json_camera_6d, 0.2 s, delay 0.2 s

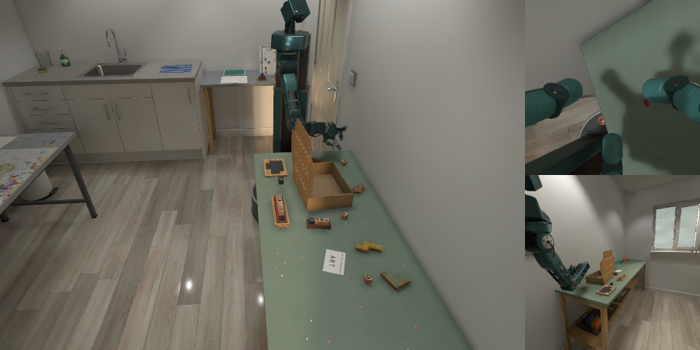R 433 -182 1796, 54 52 66, -63 77 -9, 56, tips 0 -36 152, 32 18 152, -31 18 153. Base. Camera 929, -1 -83 -55
{"arm": {"position": [0.433, -0.182, 1.796], "rotation": [0.559, 0.369, -0.742, -0.631, 0.770, -0.093], "gripper": 0.056, "thumb": [0.000, -0.036, 0.152], "index": [0.032, 0.018, 0.152], "middle": [-0.031, 0.018, 0.153]}, "base": [0.000, 0.000, 0.000]}

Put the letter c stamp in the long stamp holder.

{"arm": {"position": [0.442, -0.136, 1.714], "rotation": [0.537, 0.411, -0.737, -0.651, 0.757, -0.053], "gripper": 0.056, "thumb": [0.000, -0.036, 0.152], "index": [0.031, 0.019, 0.152], "middle": [-0.031, 0.018, 0.153]}, "base": [0.000, 0.000, -0.001]}
